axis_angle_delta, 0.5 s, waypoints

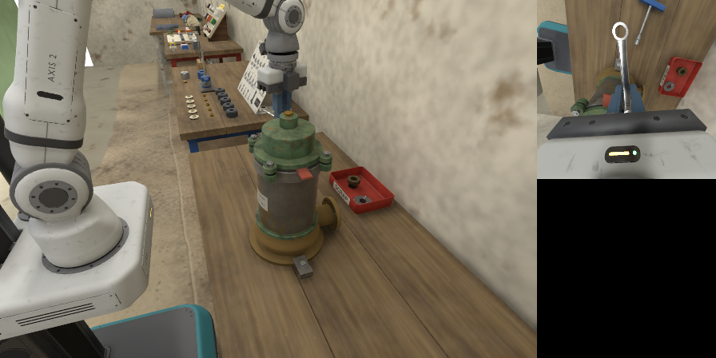R 538 139 292, 0 1 -100, 95 30 0, 13. Base. Camera 328 -515 582, 21 79 -58, 96 -26 -2

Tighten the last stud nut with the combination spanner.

position: 3.2 0.2 0.0; rotation: 0.00 0.03 -1.00 20.0; gripper: 0.0
base: 0.0 0.0 0.0
